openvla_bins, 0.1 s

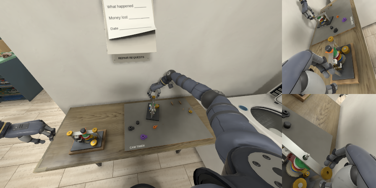R 109 21 784, 0 76 65, -100 -2 2, 34, tips 15 23 124, 24 71 125, 7 72 125, -10 40 66, -22 40 59. L -459 221 457, 6 74 67, -85 39 -36, 18, tips 15 -30 124, 24 -63 126, 6 -63 125, -10 -40 66, -21 -39 60. Base. Camera 1509, 0 -76 -65

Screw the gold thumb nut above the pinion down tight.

128 127 128 129 128 127 90 128 128 128 128 128 128 128 128 128 128 128 128 128 128 128 128 128 128 128 128 128 49 128 128 128 128 128 128 128 128 128 128 128 128 128 128 128 128 128 128
